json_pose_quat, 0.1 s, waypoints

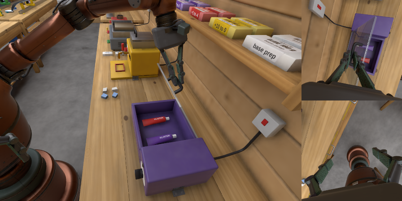R 482 12 1093, 0 0 -100, 0 -100 0, 138. L 688 534 1185, 37 1 -93, -68 -68 -28, 11. Camera 830 93 1471, -36 66 -66, 84 53 7
{"right": {"position": [0.482, 0.012, 1.093], "rotation": [0.000, -1.000, 0.000, 0.001], "gripper": 0.138}, "left": {"position": [0.688, 0.534, 1.185], "rotation": [0.081, -0.900, 0.392, -0.173], "gripper": 0.011}}

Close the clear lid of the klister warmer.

{"right": {"position": [0.483, 0.013, 1.093]}, "left": {"position": [0.641, 0.486, 1.138], "rotation": [0.077, -0.901, 0.391, -0.173], "gripper": 0.000}}
